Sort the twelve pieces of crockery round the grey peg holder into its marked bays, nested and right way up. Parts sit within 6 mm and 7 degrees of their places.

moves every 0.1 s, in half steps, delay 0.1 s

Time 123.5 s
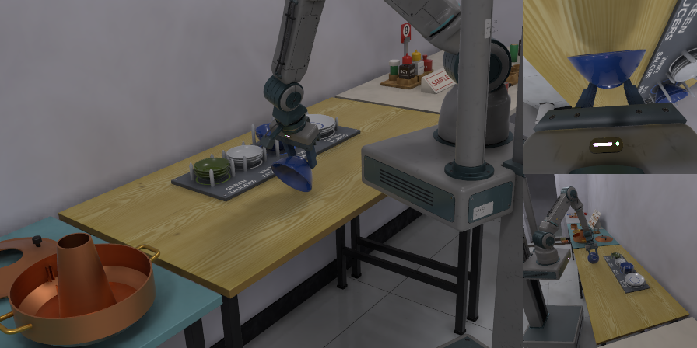C522 R513646625513592538422486561050e538511589

R477504484470504525500
R476504485470504525500
R477504484470504525500
R477504484470504525500
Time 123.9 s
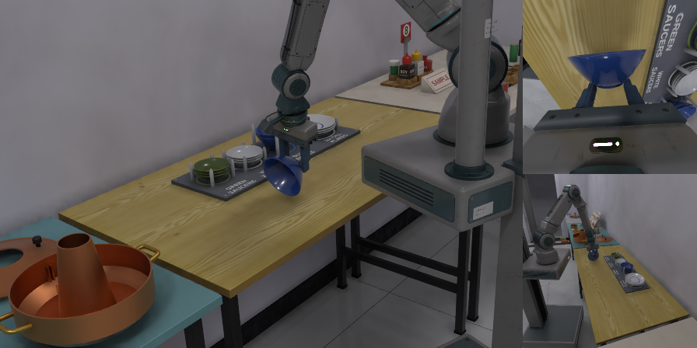C522 R508647621496598517427486567050e543508602

R476502485470502525500
R476502485470502525500
R479504485470504525500
R477504484469504527500
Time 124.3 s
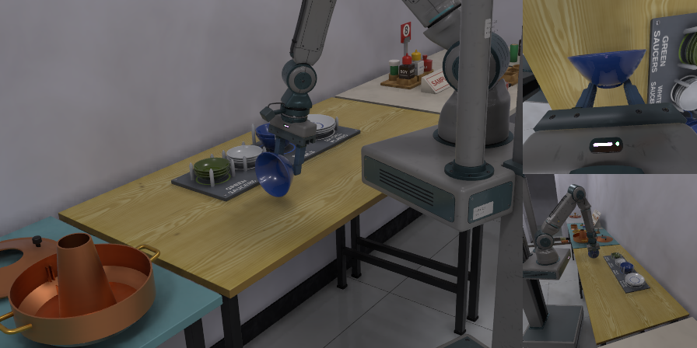C522 R503647618479598497431487571050e550510620

R477502484469504527500
R476502485467504526500
R477506484468502524500
R476508485469502527500
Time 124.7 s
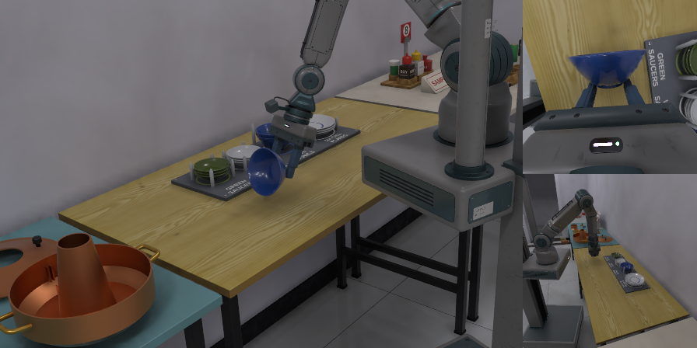C522 R498648615461589476435491575050e561519644

R476508485469504527500
R479510485469504527500
R479516485470504525500
R479524485471502524500
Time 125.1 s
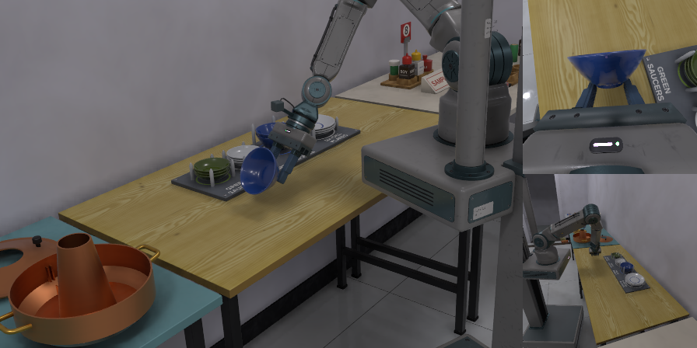C522 R493650612445573460438496578050e573540665

R482534487475502522500
R489542492482502515500
R496544495491502509500
R500540497
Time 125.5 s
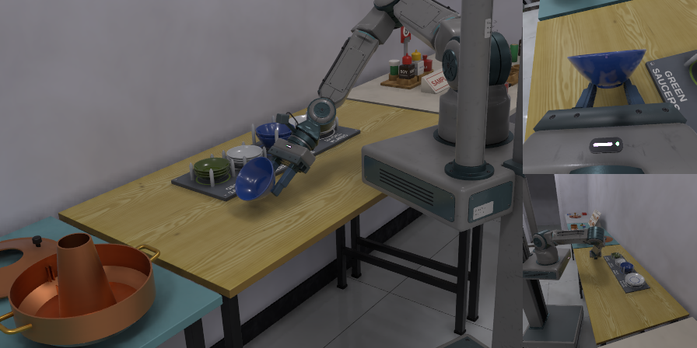C522 R490658610437561452439499579050e581565676

R501530498
R500514500
hold
R502500501
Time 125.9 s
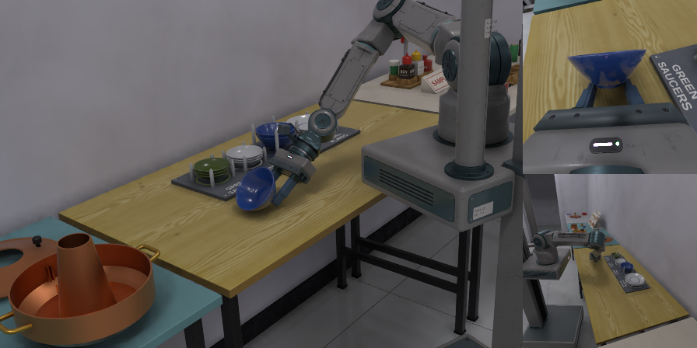C522 R490662610436560452439499579050e580568676

hold
R500500500498500499508
R502502501
R505504503
R508506506
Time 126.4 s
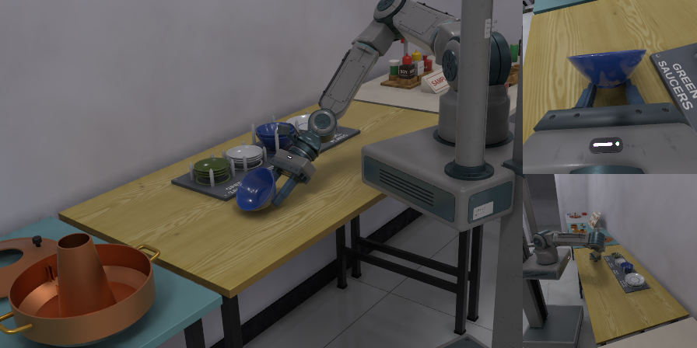C522 R490663610437561452439500580051e581569676

R508506506500500500510
R505504503500500500507
R502502501500500500513
hold
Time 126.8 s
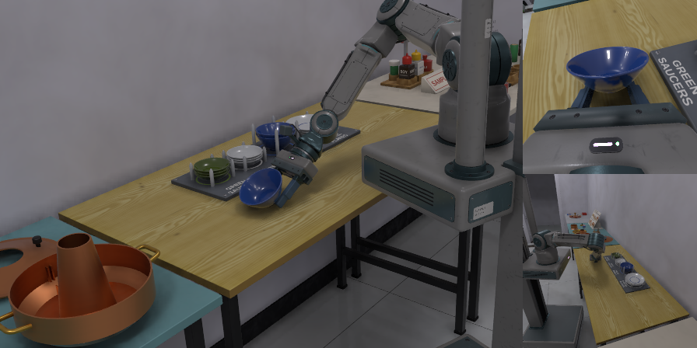C522 R491663611437560452439500579064e583570677

hold
hold
R499502502500500500519
R502502504
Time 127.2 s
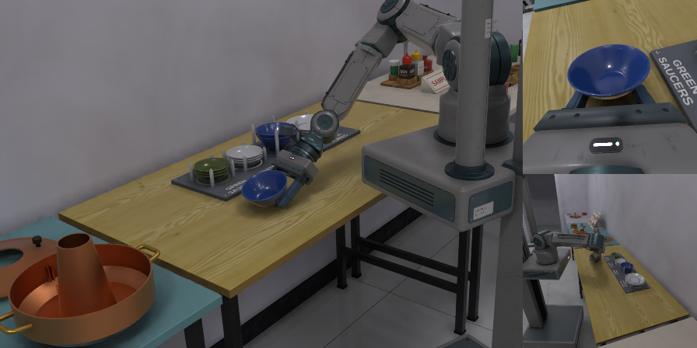C522 R491663611436560452439500580092e583571677

R510502503500500500518
R514502508
R516502509
R523498516
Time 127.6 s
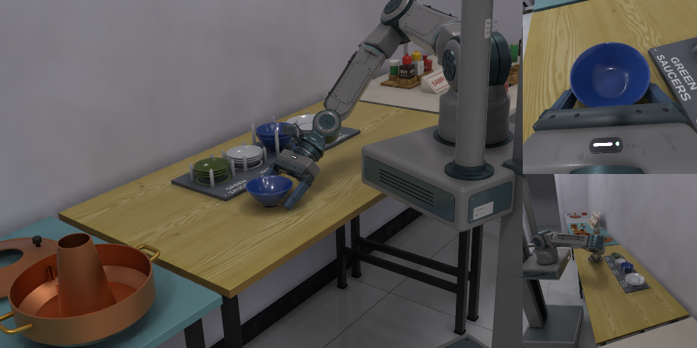C522 R493663612436560452440500580110e587572678

R533490523
R541480529
R540470530
R532454525
